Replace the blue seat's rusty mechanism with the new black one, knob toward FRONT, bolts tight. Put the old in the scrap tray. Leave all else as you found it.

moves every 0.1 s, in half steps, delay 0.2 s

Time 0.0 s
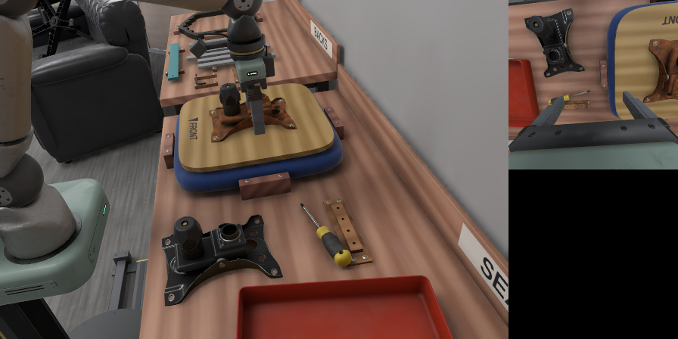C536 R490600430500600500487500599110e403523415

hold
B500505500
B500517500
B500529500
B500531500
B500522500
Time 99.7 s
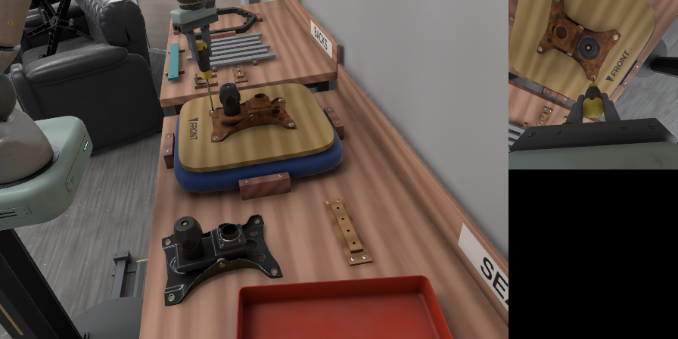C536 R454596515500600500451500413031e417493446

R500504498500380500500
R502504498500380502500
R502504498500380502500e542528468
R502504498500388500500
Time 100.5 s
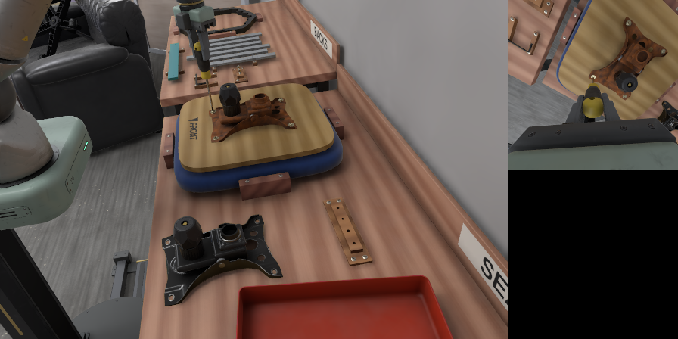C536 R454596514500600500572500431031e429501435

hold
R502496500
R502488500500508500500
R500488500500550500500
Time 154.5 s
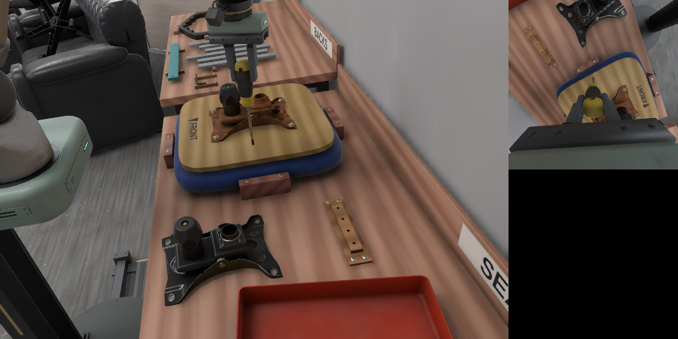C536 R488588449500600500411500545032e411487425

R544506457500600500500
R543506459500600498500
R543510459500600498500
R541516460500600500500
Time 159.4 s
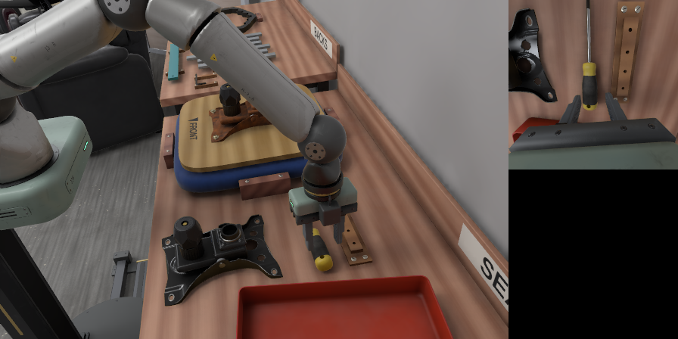C536 R519644391500600500595500531046e450530415

R524470594500444502500
R524468594500444500476
R520468592500444500500
R514468595500444500500
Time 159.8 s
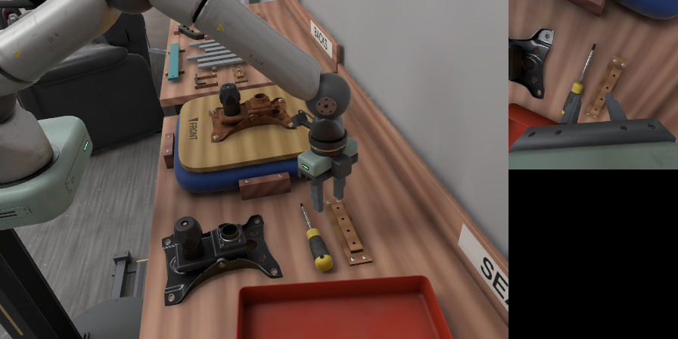C536 R524636410500600500574500568046e449527422

R508468594500444500500
R502466595500444500500
R494466594500444500500
R487468593500444500500
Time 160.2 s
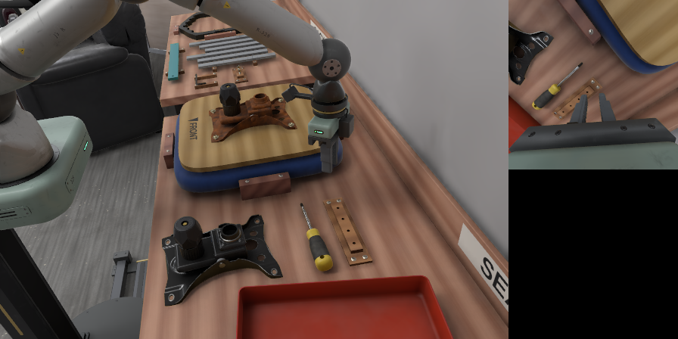C536 R526628434500600499533501594022e448525430

R481466592500444500500
R475468593500444502500
R469468589500446502500
R464470588502446500500
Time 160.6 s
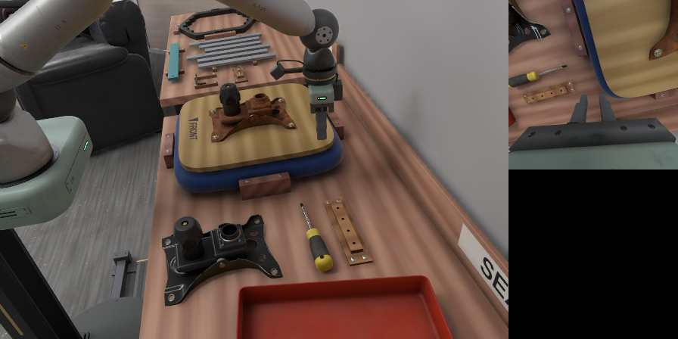C536 R523621452500600499495501600022e444520437

R462472588502444500500
R462486586500444500500
R464512584500444500500
R470540569500446500500
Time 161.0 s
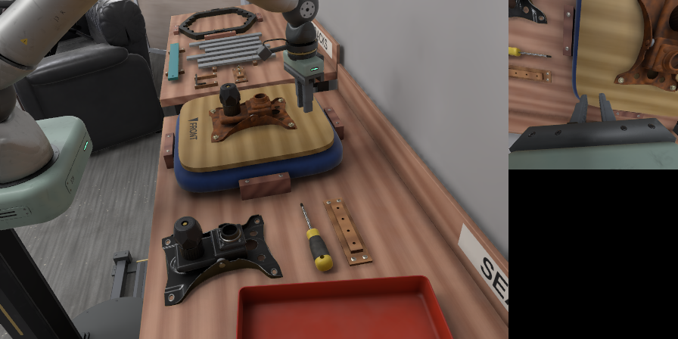C536 R516615472500600500454500589022e440515443

R480564545500450500500
R491570522500460500500
R497564508500476500500
R498552502500490500500
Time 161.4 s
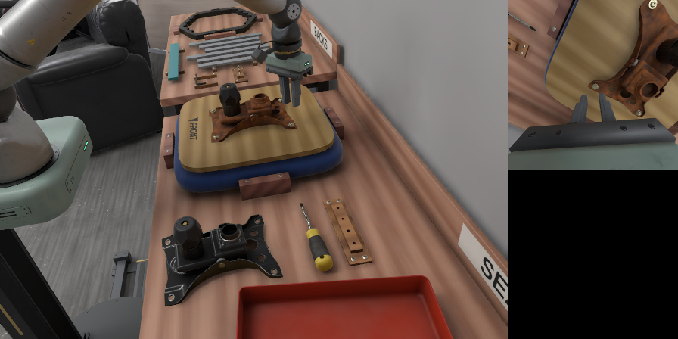C536 R510627485500600500421500562022e443521447

R500538500
R500524498
R500510498
hold
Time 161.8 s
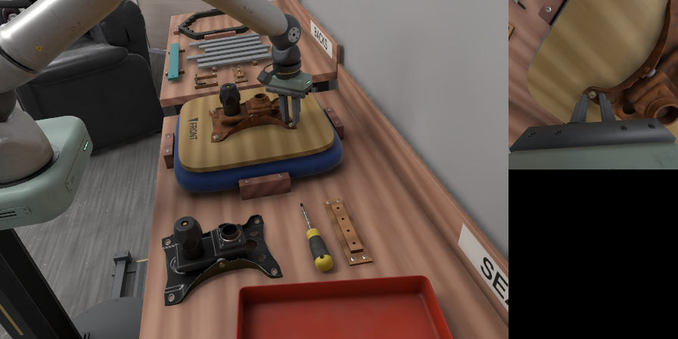C536 R510635485500600500418500558022e445526447

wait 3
R502504500
hold
hold
R504504499500500500478
hold
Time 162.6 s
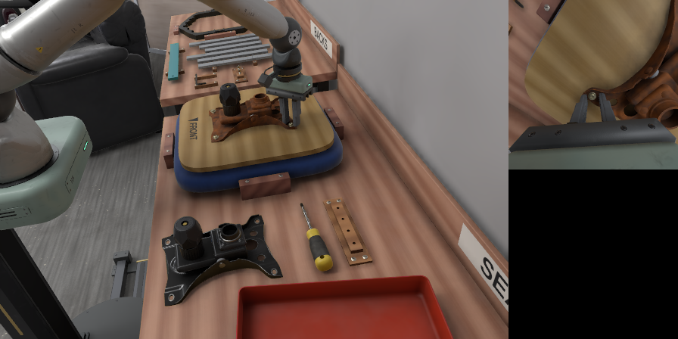C536 R510635485500600500418500558022e445526447

hold
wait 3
R500498500
R500494500
R500492500
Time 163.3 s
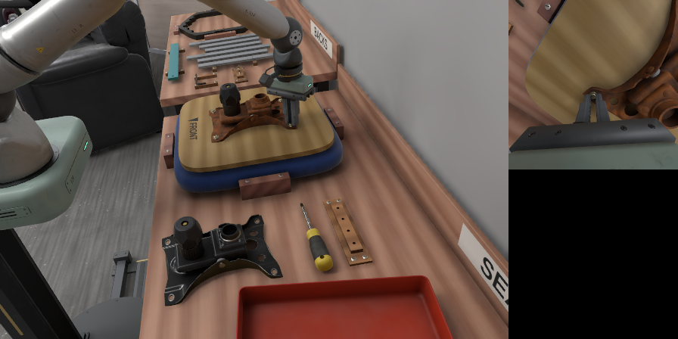C536 R510635485500600500418500558009e445526447

R500490500
R500488500
R500482498
R501464494e492480485
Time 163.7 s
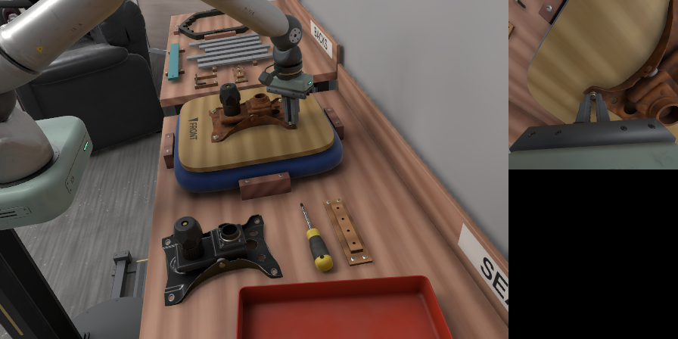C536 R510633485500600500418500558009e445525447

R504448485
R511456452
R521480420
R526500403
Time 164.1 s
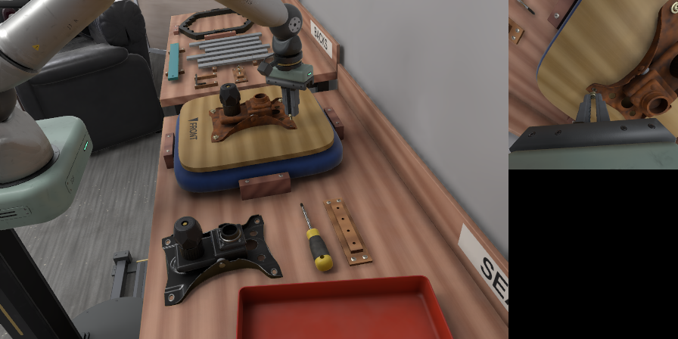C536 R511624480500600500418500558009e443520443

R526512401
R526518401
R526518399
R526518399
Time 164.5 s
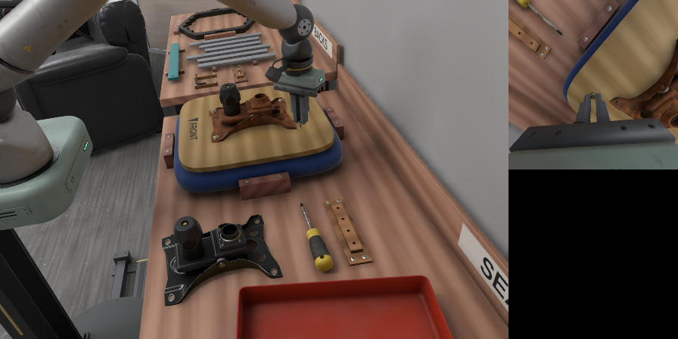C536 R516626461500600500418500558009e445520431

R526516399
R526516401
R526518401
R526518401
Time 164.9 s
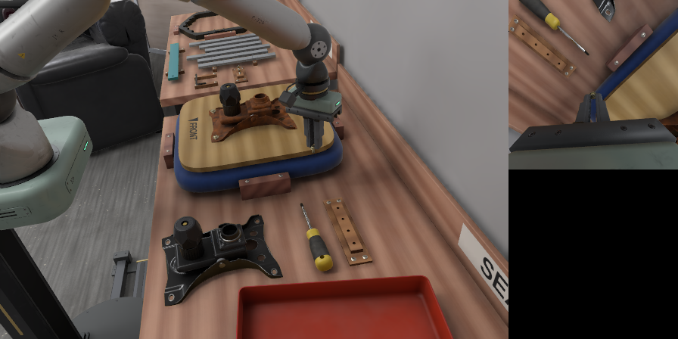C536 R523630436500600500418500558009e447524420

R526516399
R526516399
R526518401
R525520405
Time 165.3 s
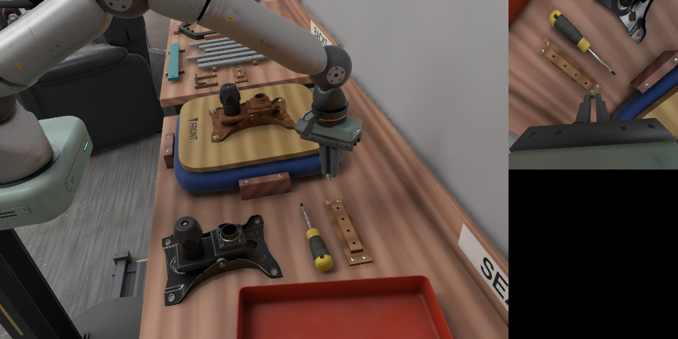C536 R528634414500600500418500558009e449531409

R521524412
R519534435
R512546458
R505546481
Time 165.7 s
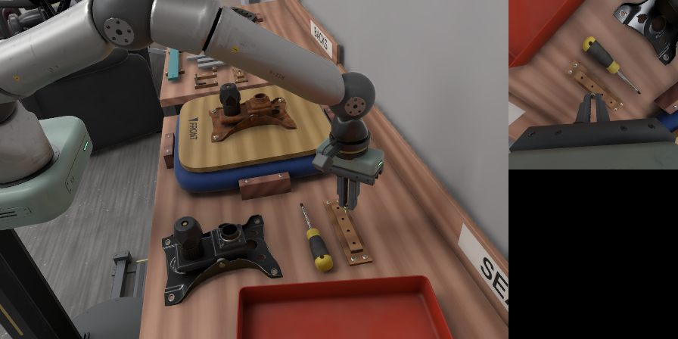C536 R533639395500600500418500558009e452541400

R503536492
R502520498
hold
R498500502
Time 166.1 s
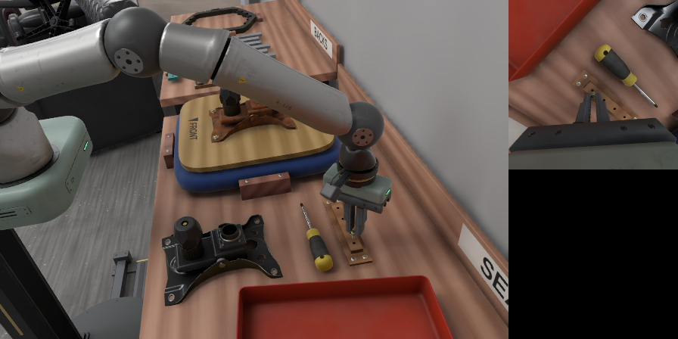C536 R534647392500600500418500558009e453548399

hold
R500500500
hold
hold
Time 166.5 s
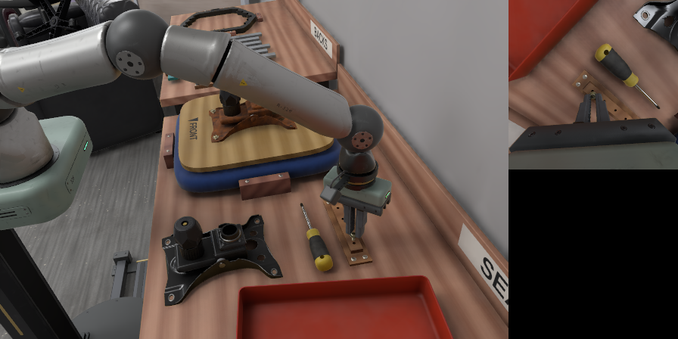C536 R534647393500600500418500558009e453547399

hold
R500502500
R502506500
R502510500
R500510500
R500508500
R500508500
